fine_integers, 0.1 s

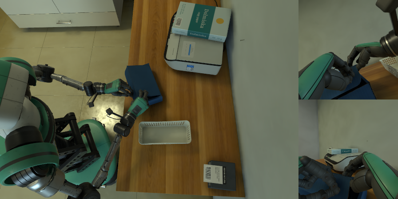R 567 -24 119, 44 74 -51, 80 -6 60, 0, tips 3 39 122, 23 49 123, 5 58 125, -11 43 56, -23 42 50. L 516 -6 110, 66 -48 -58, -60 13 -79, 0, tips 14 -44 122, 24 -50 125, 5 -51 124, -10 -42 60, -22 -40 54. Base. Camera 481 -480 1078, 10 38 -92, 90 -43 -8
56697,-2401,11897,-16258,-20621,-14737,0,281,3943,12211,2315,4939,12285,549,5787,12536,-1061,4331,5553,-2258,4239,5033,51613,-577,10952,-14282,21116,-12403,0,1407,-4439,12240,2389,-4967,12466,550,-5052,12434,-965,-4157,5953,-2155,-4030,5404,0,0,0

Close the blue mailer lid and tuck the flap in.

56456,-2207,12223,-16298,-20620,-14574,0,1315,6915,10823,2122,4240,11882,554,4358,11869,-1079,4342,5538,-2219,4243,5024,52943,-682,10018,-14338,21185,-12375,0,1554,-4385,12280,2386,-4958,12563,566,-4999,12528,-969,-4155,6001,-2123,-4070,5366,-14,-9,-1
